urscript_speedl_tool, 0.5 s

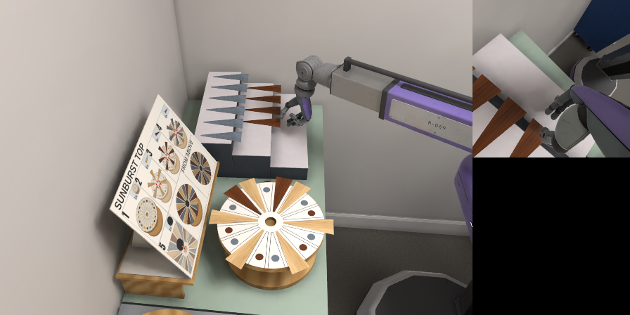R 134 983 1205, -71 71 5, 71 71 -1, 23, tips 14 28 122, 24 67 123, 6 66 123, -9 32 78, -18 32 70. Base. Camera 1109, -3 69 72, 100 4 0

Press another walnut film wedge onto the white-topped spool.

speedl(in_tool([-0.001, -0.009, 0.040, 0.00, 0.00, 0.00]), a=5)
rq_move(201)
set_thumb([0.002, 0.006, 0.000])
set_index([0.000, -0.002, 0.000])
set_middle([0.000, -0.005, 0.000])
set_ring([0.000, 0.000, 0.000])
set_little([0.000, 0.000, 0.000])
set_base([0.000, 0.000, 0.000])
